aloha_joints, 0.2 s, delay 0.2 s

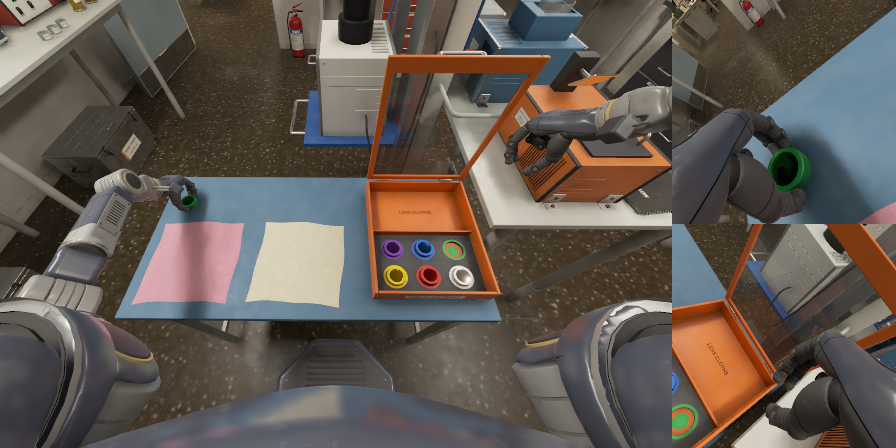R joints 75 72 -54 92 82 -90 -19, 477 -382 302, 0 0 -100, 89 46 0, 22, tips 15 28 124, 23 65 125, 6 65 125, -10 40 66, -21 39 59. L joints 61 58 -73 46 70 -44 -24, 592 486 18, 0 0 -100, -100 1 0, 46, tips 15 -18 124, 24 -79 125, 7 -80 125, -10 -41 65, -21 -39 58. Torso joints 618. Base. Head 0 58. Camera 102 0 665, 53 0 -85, 0 -100 0
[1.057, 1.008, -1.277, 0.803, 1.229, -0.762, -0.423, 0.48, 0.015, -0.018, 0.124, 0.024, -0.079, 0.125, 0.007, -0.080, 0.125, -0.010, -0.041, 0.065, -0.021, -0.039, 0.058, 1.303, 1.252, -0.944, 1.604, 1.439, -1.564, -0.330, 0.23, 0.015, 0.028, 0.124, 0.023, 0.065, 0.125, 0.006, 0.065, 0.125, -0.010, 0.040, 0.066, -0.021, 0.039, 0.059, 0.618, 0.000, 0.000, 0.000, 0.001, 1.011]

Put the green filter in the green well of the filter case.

[1.099, 1.035, -1.299, 0.916, 1.192, -0.817, -0.333, 0.30, 0.016, -0.031, 0.122, 0.024, -0.071, 0.124, 0.006, -0.070, 0.123, -0.010, -0.041, 0.061, -0.020, -0.040, 0.055, 1.304, 1.252, -0.944, 1.605, 1.439, -1.564, -0.330, 0.23, 0.015, 0.027, 0.125, 0.023, 0.065, 0.125, 0.006, 0.065, 0.125, -0.010, 0.040, 0.066, -0.022, 0.039, 0.059, 0.618, 0.000, 0.000, 0.000, 0.000, 1.011]
